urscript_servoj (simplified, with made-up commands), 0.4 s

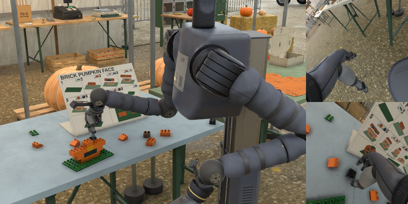R joints -2 23 -1 113 -14 -103 76, 416 -407 852, 0 1 -100, 23 -97 -1, 32, tips 15 14 124, 15 79 126, 6 43 74, -10 41 65, -22 39 60. L joints -60 6 6 136 6 -43 6, 186 249 795, -6 -2 -100, -100 -6 6, 96, tips 15 12 123, 21 -106 124, 4 -106 125, -13 -107 122, -28 -104 102. Torso joints 770. Base. Camera 416 1112 1523, -17 -93 -34, -98 18 0
right: servoj([-0.0299, 0.3969, -0.0117, 1.9645, -0.2362, -1.7945, 1.3245])
right: rq_move(170)
right: set_thumb([0.015, 0.014, 0.124])
right: set_index([0.015, 0.079, 0.126])
right: set_middle([0.006, 0.043, 0.074])
right: set_ring([-0.010, 0.041, 0.065])
right: set_little([-0.022, 0.039, 0.060])
left: servoj([-1.0463, 0.1024, 0.0975, 2.3754, 0.1007, -0.7508, 0.0973])
left: rq_move(0)
left: set_thumb([0.015, 0.012, 0.123])
left: set_index([0.021, -0.106, 0.124])
left: set_middle([0.004, -0.106, 0.125])
left: set_ring([-0.013, -0.107, 0.122])
left: set_little([-0.028, -0.104, 0.102])
set_torso([0.770])
set_base([0.000, 0.000, 0.0000])

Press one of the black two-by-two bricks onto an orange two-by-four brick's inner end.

right: servoj([-0.0586, 0.3991, -0.0017, 1.9626, -0.2358, -1.7682, 1.3307])
right: rq_move(174)
right: set_thumb([0.015, 0.016, 0.124])
right: set_index([0.015, 0.077, 0.126])
right: set_little([-0.021, 0.039, 0.060])
left: servoj([-1.0467, 0.1016, 0.0972, 2.3756, 0.0998, -0.7504, 0.0970])
set_base([0.000, 0.000, -0.0002])
